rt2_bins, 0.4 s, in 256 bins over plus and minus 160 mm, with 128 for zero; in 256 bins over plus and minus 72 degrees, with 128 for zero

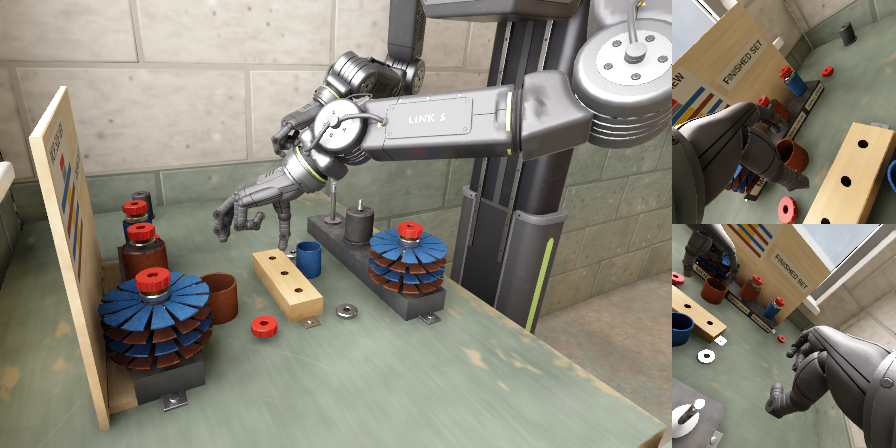R 351 -143 152, 18 0 -98, 98 -3 18, 26, tips 13 13 90, 13 66 91, 5 37 62, -8 34 55, -18 33 50. L 500 63 102, 15 -9 -98, -87 46 -17, 71, tips 12 3 104, 20 -81 105, 5 -81 105, -8 -33 55, -18 -33 50. Base. Camera 658 595 358, -44 -81 -39, -88 46 4

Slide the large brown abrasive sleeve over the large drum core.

0 128 128 128 128 128 128 173 128 128 128 128 128 128 128 128 128 128 128 128 128 128 128 163 136 120 128 128 137 32 128 128 128 128 128 128 128 128 128 128 128 128 128 128 128 128 128 128
